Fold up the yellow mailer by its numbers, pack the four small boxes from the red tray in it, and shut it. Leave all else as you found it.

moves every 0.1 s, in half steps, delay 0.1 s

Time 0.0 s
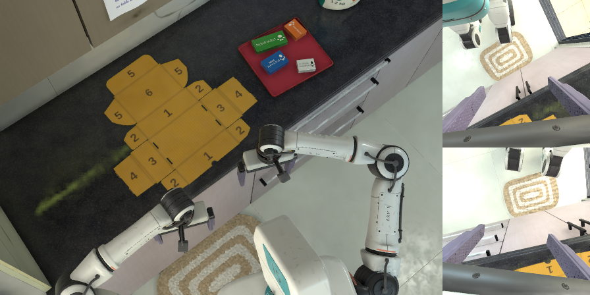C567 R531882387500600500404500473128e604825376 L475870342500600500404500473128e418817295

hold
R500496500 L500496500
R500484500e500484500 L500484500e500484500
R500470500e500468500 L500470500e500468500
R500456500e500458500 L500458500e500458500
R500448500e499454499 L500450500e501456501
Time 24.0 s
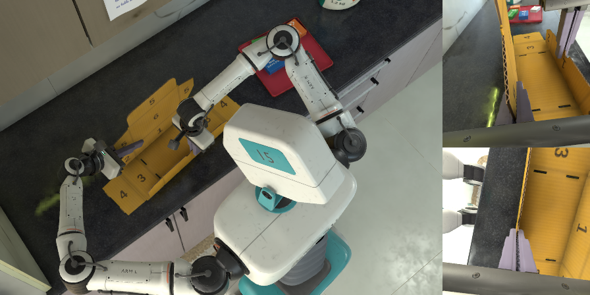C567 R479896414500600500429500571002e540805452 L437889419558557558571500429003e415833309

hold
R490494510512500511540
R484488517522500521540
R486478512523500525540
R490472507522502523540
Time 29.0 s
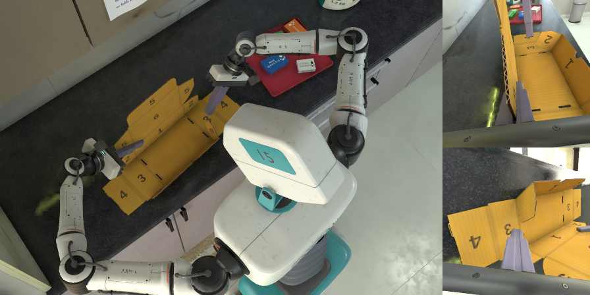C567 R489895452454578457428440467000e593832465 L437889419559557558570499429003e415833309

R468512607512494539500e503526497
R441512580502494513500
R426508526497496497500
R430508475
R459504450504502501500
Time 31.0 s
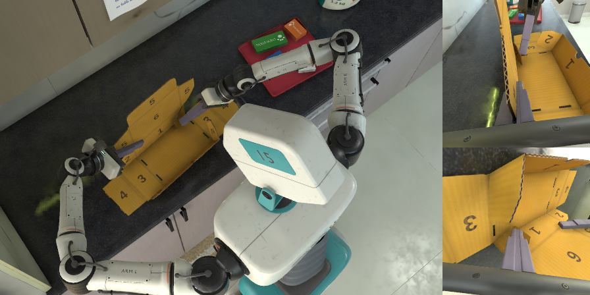C567 R468898439428565477449427456000e588833466 L437889419559557557570499429003e415833309

R522492515499500499500
R549482533496498493540
R569480543504492479540
R575486546514486461540e510458498 Le500498500
R576492550522484447540
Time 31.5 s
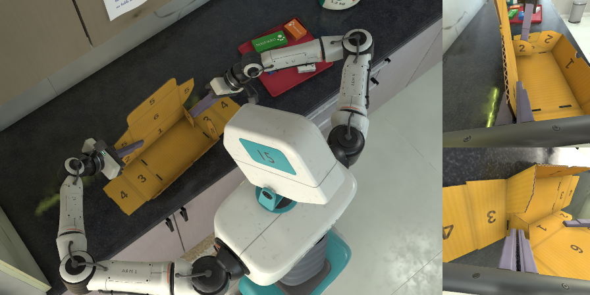C567 R481894447440576476440437450025e595829465 L437889419558557558570499429003e415833309

R579496553527482440531
R578500551528482438500
R575504549529482440500
R559520539523486453500
R536542526513494474500e466492501
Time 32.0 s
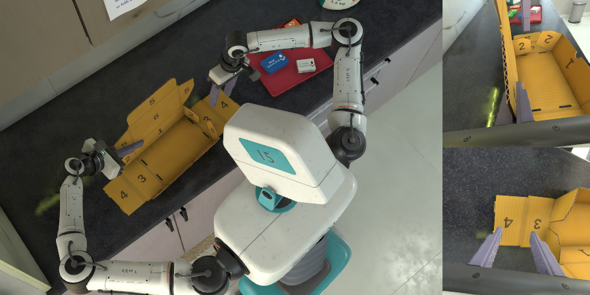C567 R501895460488599491430485430056e583819466 L437889419559557558570499429003e415833309

R517540514505498489500
hold
hold
hold
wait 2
R500500497
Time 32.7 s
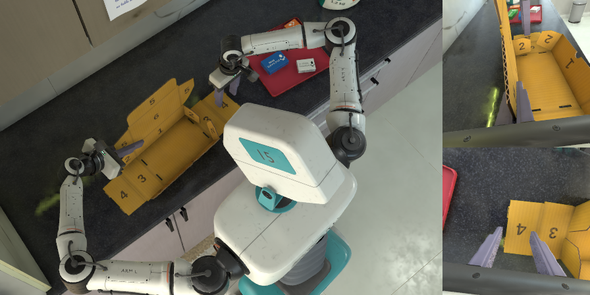C567 R503900461494600493430491429056e581819466 L437889419559557558570499429003e415833309

hold
hold
R503512497
R503524494
R503528494
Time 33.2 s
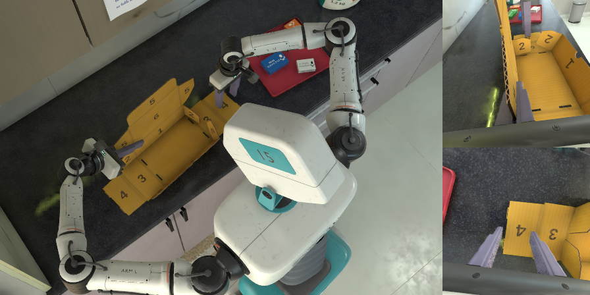C567 R503903461493600493430491430056e581820466 L437889419559557558570499429003e415833309

R500522497
R496512496
R493504493
R487504488
R483502484499500501500
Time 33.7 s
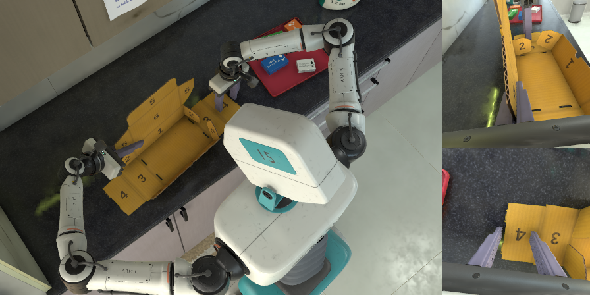C567 R503905459494600494429492430057e579821466 L438889419558557558570500429003e415833309

R485498486
R490494490
R491488492
R493482493
R491478492
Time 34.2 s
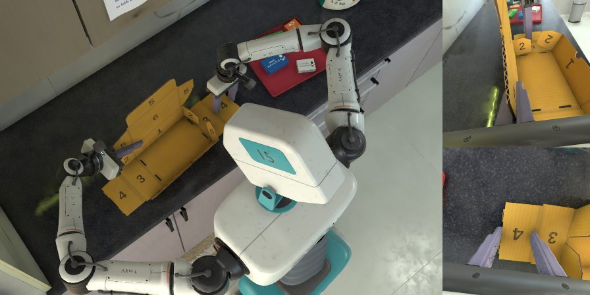C567 R502904458495600494429492430057e578820466 L437889419558557558570500429003e415833309

R490474490
R486470489
R481468485
R478468479
R475468477
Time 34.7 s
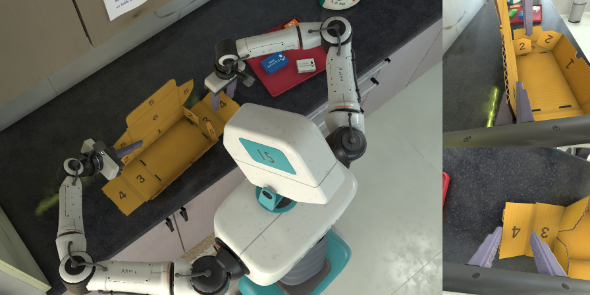C567 R500896456495600494429493430058e577817466 L437889419558557558570500429003e415833309

R472472474
R471480473
R471488473e481488496
R475490477
R485484486
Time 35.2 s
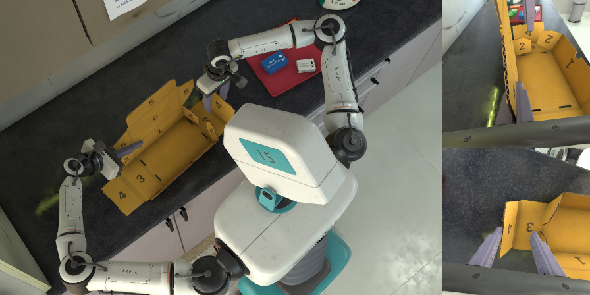C567 R494889450495600494429492430056e571813465 L437889419558557558570500429003e415833309

R501476499497504503527
R526482511499526501500
R549496518500550497500
R561504522501568496500
R567506525500574494500e561494497
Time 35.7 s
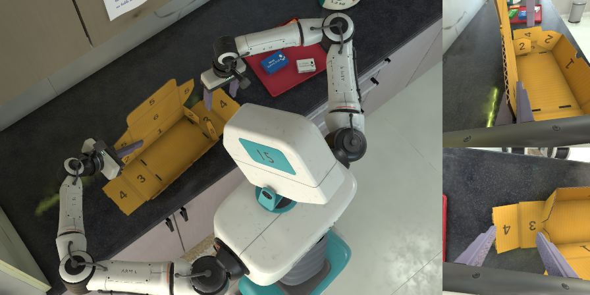C567 R502887453494600496410493457083e581812465 L437889419559557558570499429003e415833309

R566508526500576494500
R563514524500576494500
R556526525501576493500
R545536526501574493500
R532540522500562494500
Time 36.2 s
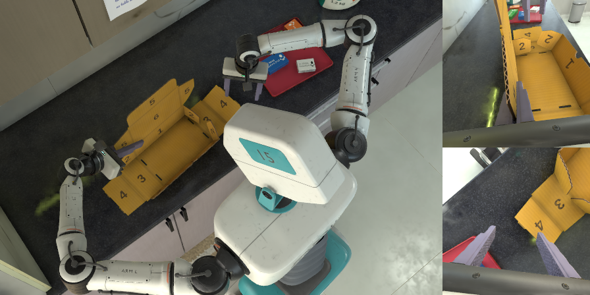C567 R518892460498600500404498527083e594814464 L437889419559557558570499429003e415833309

R519534518500546494500
R509520511500526497500
hold
hold
hold
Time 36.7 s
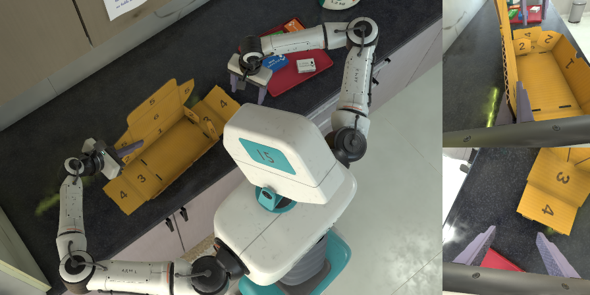C567 R521897462500600500412500548083e595816464 L437889419559557558570500429003e415833309

R493530493e489502503
R487550485e476504505
R480520478e472496504
R474472472e475484501
R465446467e470476499
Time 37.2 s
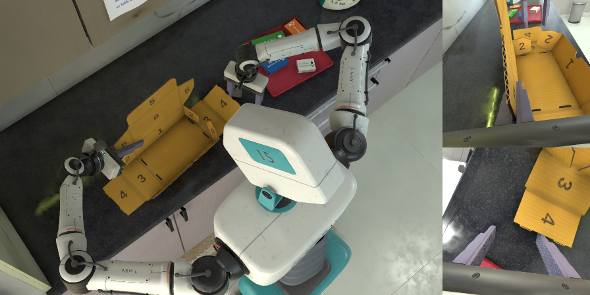C567 R517900458500600500412500548083e589815465 L437889419559557558570499429003e415833309

R461446460
R456450456
R452450452
R448450448
R445450445
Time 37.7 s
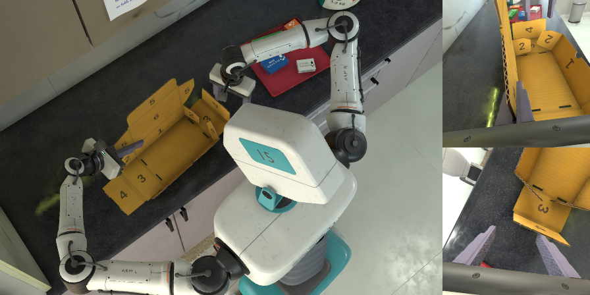C567 R505886446500600500412500548083e577807464 L437889419559557558570500429003e415833309

R440462441
R437478438502500504526e432474482
R448502432508504515500e451480484
R460524432515508528529e473484488
R470538450521506539500
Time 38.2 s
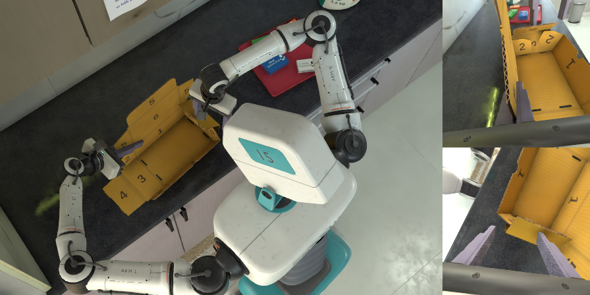C567 R490883429490599507415488550106e562801460 L437889419558557558571499429003e415833309

R472538471524502542465
R477524487515500528500
R476508499505500513500
R476500508502500507500
R479500511502500507491
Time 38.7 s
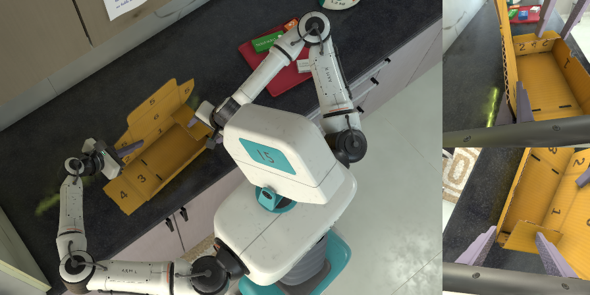C567 R484887425468593520421462548071e559801459 L437889419558557558570500429003e415833309

R485500508500500503500
R489506503498500496500
R489514498494500489500
R489522495491502483495
R490528493488504483500
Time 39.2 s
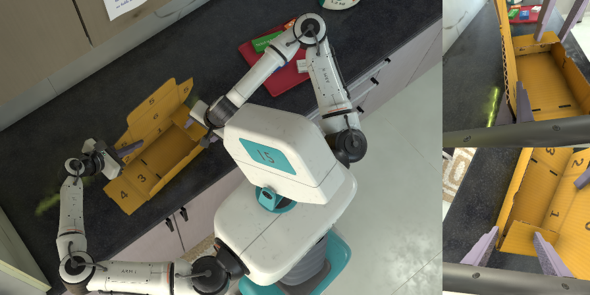C567 R481890425474595517419469550066e555803458 L437889419558557558571500430003e415833309

R491530495488506483500
R496532499490504485500
R500532503490502485500
R507532507490500485500
R510532512490500485500
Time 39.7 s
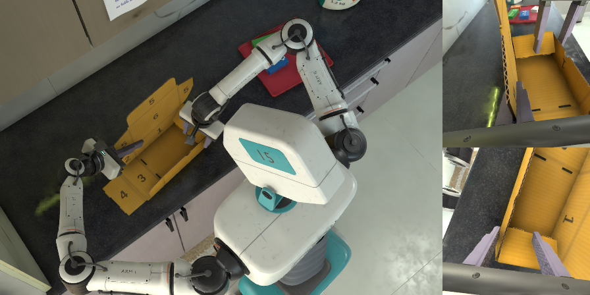C567 R480897425488599508417486554066e549808458 L437889419558557558571500430003e415833309

R516528518491500486500
R520520522493500487500e506512505
R522514523493500487500e509506505
R523510525494496489494
R525512526501470496500
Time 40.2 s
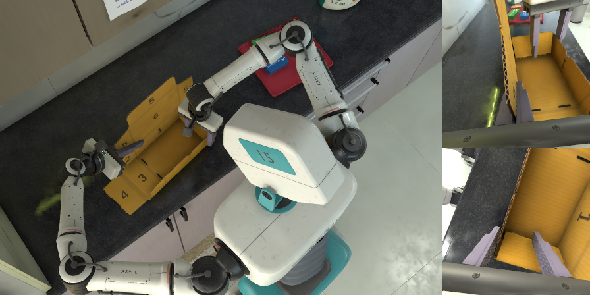C567 R484901429498600500415498553067e550811459 L438889419557557559572500430003e415832309

R526512528506442503500
R525510529504424501500
R524508530503414494500
R518506531503412491500e516506507
R515504531503410491500e506504503
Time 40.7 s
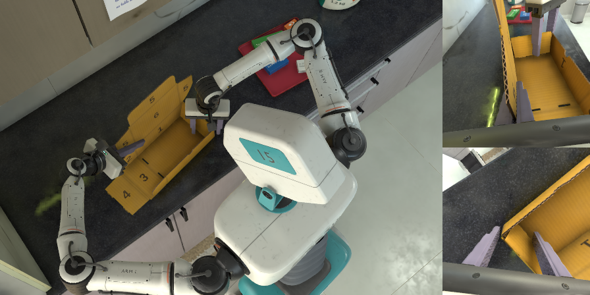C567 R488902435495600499401495484067e558814462 L438889420558557559572500430003e415833309

R509504528504412493500e501506501
R505504527508422494460e497504500
R506502520527446503460
R510502515544472514460
R513502512550490523475
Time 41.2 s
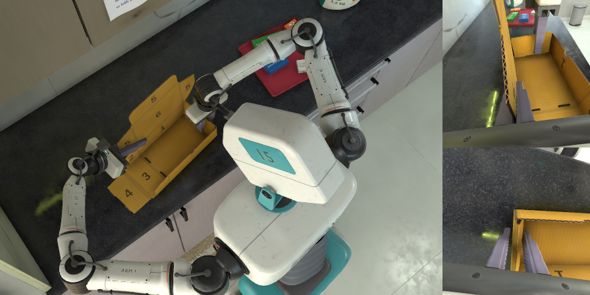C567 R486901438488598512429500430018e558812462 L440889420559555559571499429003e415833310

R507500507549498524500
R499500501540502521500 L477506489497500506500
R491502497533504517500
R490504496524502509500
R489504495519502504500
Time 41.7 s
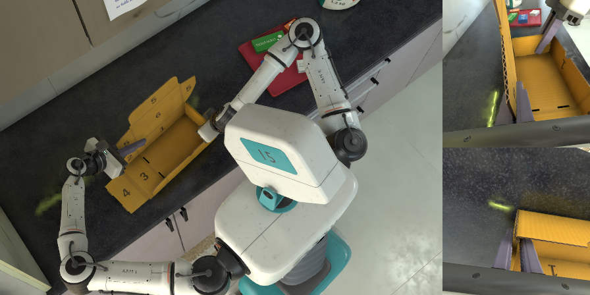C567 R485901436470589535430504429012e555811461 L439888419559555558570500429003e415833309

R491502497
hold
hold
hold
R493504502513502501504 L494510500497498503523
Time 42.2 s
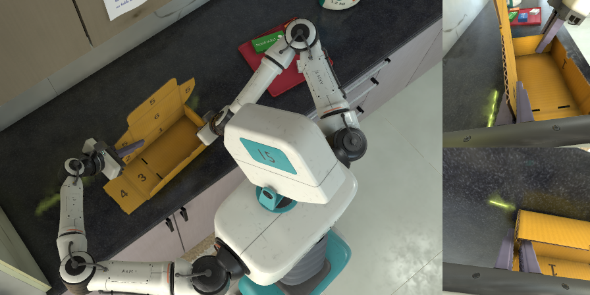C567 R485901436470588536430505429009e553811460 L438888419559556558570500429003e415833309

R493508502
hold
hold
hold
L496494499500502503500
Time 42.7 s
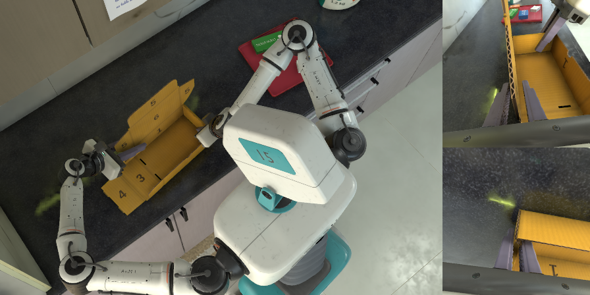C567 R484902435468587538429505429010e552812460 L437890419558557558571500429026e415833309

L481480482507510510500
R503504503507502496504 L464462463516520521500
L446446444525528529500
L437434433528536535500
L444436425529540539500
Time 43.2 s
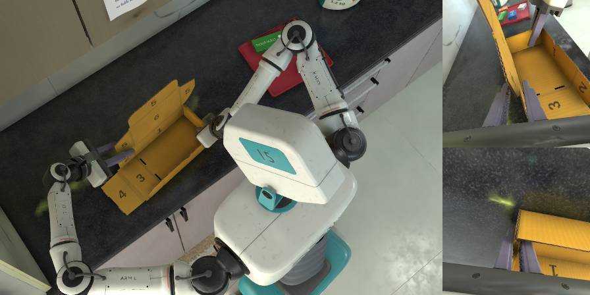C567 R484902435468587539429506429011e551811460 L427878407557560556552526419026e415830300

L467444422532540539500
L519468424532542539500
L570492437531542540493
L592508490532542541500e510496463
L592514545534544540500e495494520
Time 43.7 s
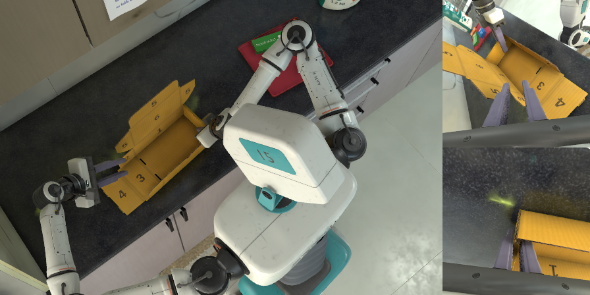C567 R484902435468587539429506430011e551812460 L435871392554565554502563422026e418828284

L587516579532544539500
L583518590531540537493
L582518594529536536500
L581518595528532532496
L581520595518518519500e503500602
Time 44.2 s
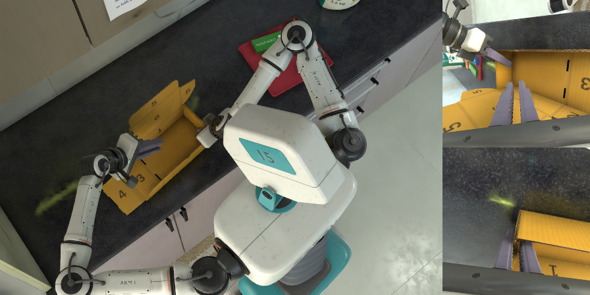C567 R484902435468587539429506430011e551812460 L458876416551568553453573451005e415829306

L579522594506504505497e510494606
L576522591e517496604
L568524583e523502596
L550530564500498500500e520506572
L531536540
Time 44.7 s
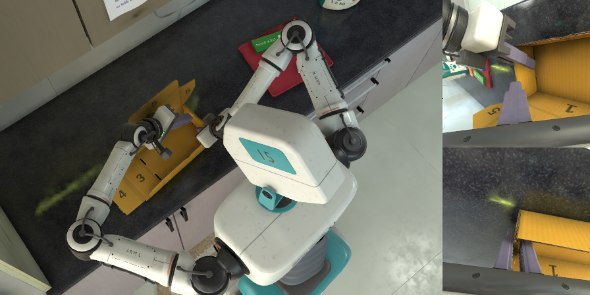C567 R484902435468587539429506429011e551811460 L477882438550568553449573454000e419829332

L513534518
L503526506
R502504504510500493500 L497524500
R502504504517500488500 L497532500
R503504506522502485500 L499536499
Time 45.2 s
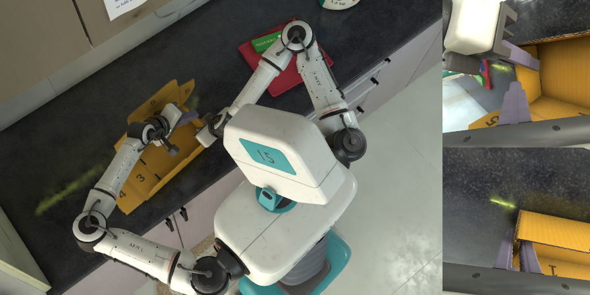C567 R484902436472588538430509429012e550811459 L479886441551567554450574455000e420831334

R504504507528502485504 L500538497
R504504507531502482504 L500542497
R504504507533502482520 L500544497
R503502506531502485500 L501542496
R500500506522502491500 L501542496
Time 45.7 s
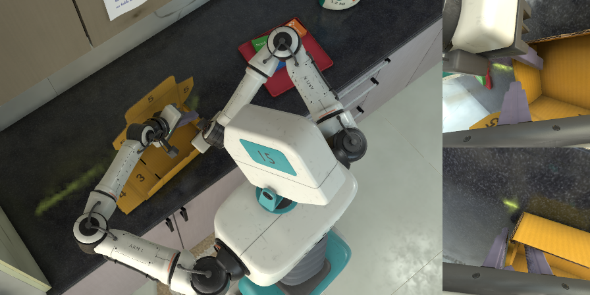C567 R485902436484584552432529432035e538810453 L479888441551566555451575456000e420833333

R499500504508500500500 L503542497487500507500
R499500501496500510500 L503544497483500512500
R496496499485500519500 L503548497475500521500
R494494497475500526500 L500552494468498528500
R493494499473500529500 L497556492466498534500
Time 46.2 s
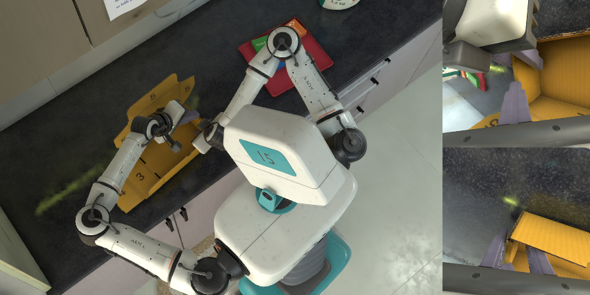C567 R485901436474586545430515431036e546811457 L480888442543576548444564448000e424826341

R493496499474500528500 L495560490466498534500
R494498500484500517500 L493560487472498523500
L491560486482500513500
L491560486
hold
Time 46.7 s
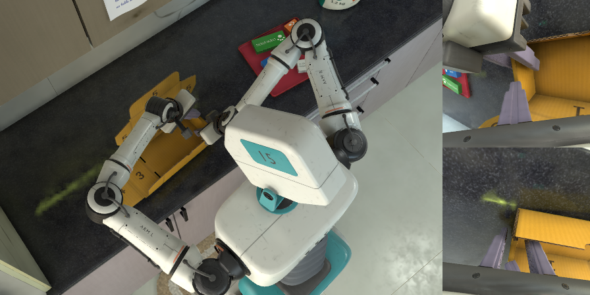C567 R484900435463586534429497430036e557813462 L480888442532587538437550440000e429818348

hold
hold
R497504506
R497506509
R497506509
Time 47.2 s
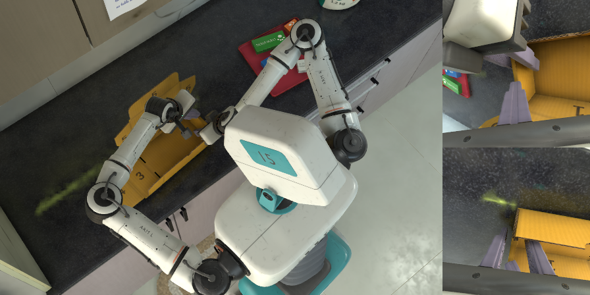C567 R484901435463586534429497430036e557813462 L480888442532587538437550440000e429818348

hold
hold
L495536490
L497516492e509486508
L501512496e509486508
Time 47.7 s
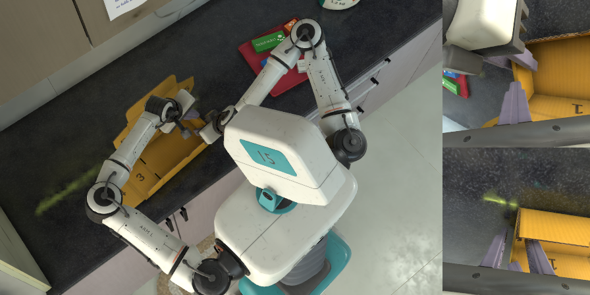C567 R484901436463586534429497430036e557813462 L479888441531588536436547439000e429817349

hold
hold
hold
L501492496503500494500
R500500500 L494474489507500490500
